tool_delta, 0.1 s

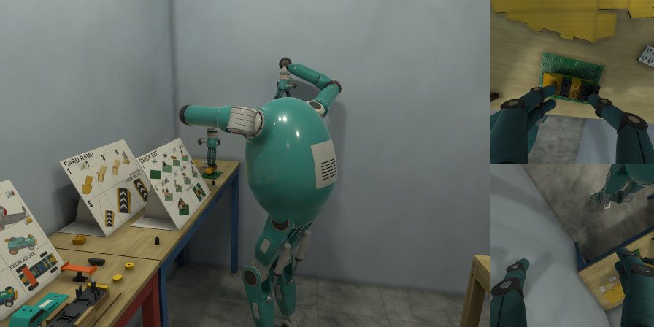R 223 187 2027, -1 100 -1, -65 -1 -76, 126, tips 0 -75 146, 12 74 147, -12 74 147. L -173 493 1878, 0 100 4, 9 -4 99, 48, tips 0 33 146, 12 -32 148, -12 -32 146. Base. Camera 568, 0 26 97, 100 -2 0

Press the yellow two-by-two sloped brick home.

R499500500500500500500 L501499504500500499503t500500499i500494501m500501500 B500500500
